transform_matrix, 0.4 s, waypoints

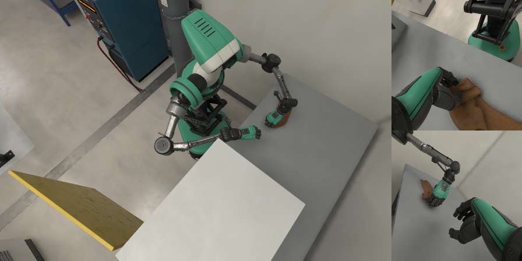R 473 -93 945, 25 34 -91, 54 73 42, 31, tips 15 24 124, 21 70 125, 4 70 125, -13 70 122, -28 72 109. L 515 140 825, 14 35 -93, 35 86 37, 16, tips 17 -40 119, 20 -67 123, 4 -76 124, -13 -80 121, -27 -81 110. Base. Camera 539 -602 1993, -30 28 -91, 76 65 -5
right matrix: -0.804 0.540 0.249 0.473 0.595 0.728 0.341 -0.093 0.003 0.422 -0.906 0.945; gripper: 0.031; thumb: 0.015 0.024 0.124; index: 0.021 0.070 0.125; middle: 0.004 0.070 0.125; ring: -0.013 0.070 0.122; little: -0.028 0.072 0.109
left matrix: -0.925 0.354 0.139 0.515 0.380 0.857 0.347 0.140 0.004 0.374 -0.928 0.825; gripper: 0.016; thumb: 0.017 -0.040 0.119; index: 0.020 -0.067 0.123; middle: 0.004 -0.076 0.124; ring: -0.013 -0.080 0.121; little: -0.027 -0.081 0.110
base: 0.000 0.000 0.000

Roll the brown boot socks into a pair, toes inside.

right matrix: -0.804 0.540 0.249 0.473 0.595 0.728 0.341 -0.093 0.003 0.423 -0.906 0.945; index: 0.021 0.069 0.125; little: -0.028 0.073 0.109
left matrix: -0.925 0.354 0.139 0.514 0.381 0.857 0.347 0.139 0.004 0.374 -0.927 0.823; gripper: 0.043; thumb: 0.015 -0.019 0.124; index: 0.021 -0.074 0.125; middle: 0.004 -0.075 0.125; ring: -0.013 -0.076 0.121; little: -0.027 -0.080 0.109
